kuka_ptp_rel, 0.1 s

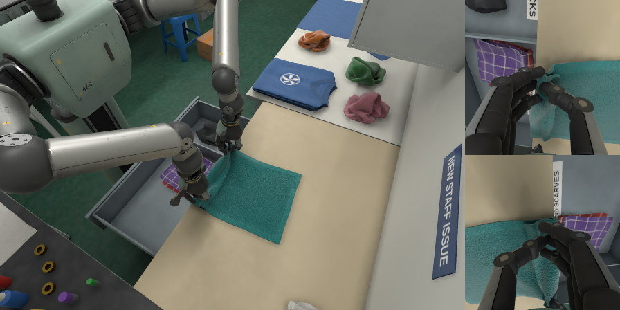R joints 103 21 -119 96 -65 14 -15, 517 -102 843, -7 3 -100, -100 1 7, 0, tips 0 -3 142, 23 3 145, 0 10 148, -23 2 145. L joints 106 23 -123 99 -62 16 -15, 509 122 844, -9 -2 -100, 100 0 -9, 3, tips 0 6 143, 23 -6 145, 0 -14 147, -23 -4 144. Torso joints 690. Base. Camera 832 -357 1592, -32 49 -81, 87 49 -4

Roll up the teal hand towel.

R: PTP_REL {A1 0.01, A2 0.02, A3 0.00, A4 0.06, A5 0.00, A6 -0.02, A7 0.03}
L: PTP_REL {A1 0.00, A2 0.02, A3 0.02, A4 0.05, A5 -0.02, A6 -0.03, A7 0.03}
L: GRIP(0.0)
